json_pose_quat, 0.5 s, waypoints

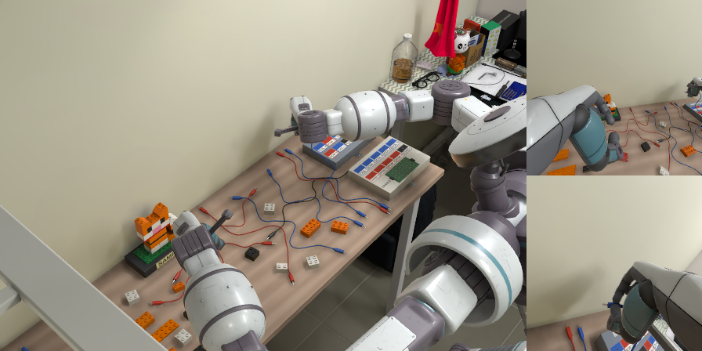R 862 -211 153, 32 -30 -90, 63 -64 44, 0, tips 24 45 133, 27 70 136, 8 56 78. L 637 398 278, 0 -58 -82, -100 0 0, 8, tips 25 -38 133, 26 -78 135, 9 -54 93. Camera -244 1157 1560, 50 -54 -68, -74 -67 -1
{"right": {"position": [0.862, -0.211, 0.153], "rotation": [0.204, 0.901, 0.371, 0.094], "gripper": 0.000, "thumb": [0.024, 0.045, 0.133], "index": [0.027, 0.070, 0.136], "middle": [0.008, 0.056, 0.078]}, "left": {"position": [0.637, 0.398, 0.278], "rotation": [0.213, 0.672, -0.676, 0.215], "gripper": 0.008, "thumb": [0.025, -0.038, 0.133], "index": [0.026, -0.078, 0.135], "middle": [0.009, -0.054, 0.093]}}

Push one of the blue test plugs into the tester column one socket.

{"right": {"position": [0.817, -0.266, 0.177], "rotation": [0.299, 0.775, 0.552, -0.066], "thumb": [0.025, 0.049, 0.131], "index": [0.027, 0.067, 0.134], "middle": [0.008, 0.055, 0.079]}, "left": {"rotation": [0.212, 0.672, -0.676, 0.214], "thumb": [0.024, -0.037, 0.133], "index": [0.026, -0.078, 0.136], "middle": [0.008, -0.054, 0.094]}}
